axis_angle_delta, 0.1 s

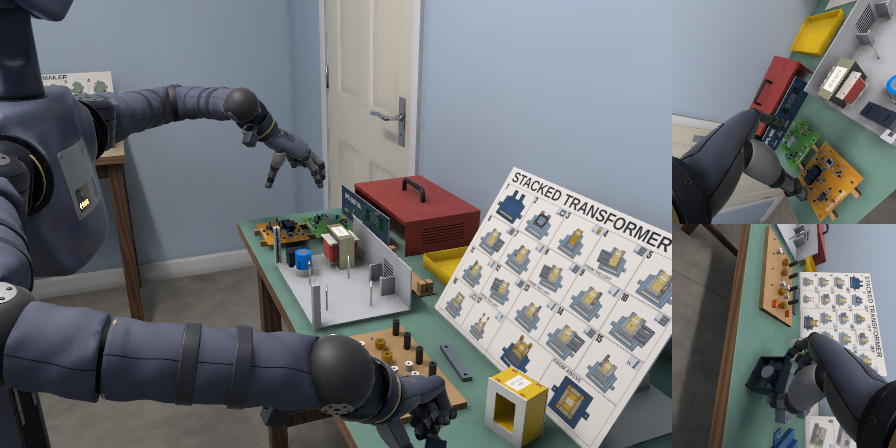R 625 -455 876, 47 -17 -86, 34 94 0, 36, tips 15 12 124, 15 81 125, 6 44 64, -10 41 57, -22 41 52. L 480 329 975, 1 29 -96, -100 0 -1, 96, tips 15 12 123, 23 -106 124, 6 -106 125, -10 -40 69, -21 -38 67. Base. Camera 477 -1007 1397, 7 93 -37, 100 -8 -2

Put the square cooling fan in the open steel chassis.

right position: 0.0 0.0 0.1; gripper: 2.1; thumb: 0.2 2.3 -0.3; index: 0.2 -2.2 -0.4; middle: 0.0 0.1 -0.2; ring: 0.0 0.0 0.0; little: 0.0 0.1 -0.1
left position: 0.0 0.0 0.0; thumb: 0.0 -0.2 0.1; index: 0.1 0.3 0.0; middle: 0.0 0.2 0.0; ring: 0.0 0.0 -0.2; little: 0.0 -0.1 -0.5
base: 0.0 0.0 0.0
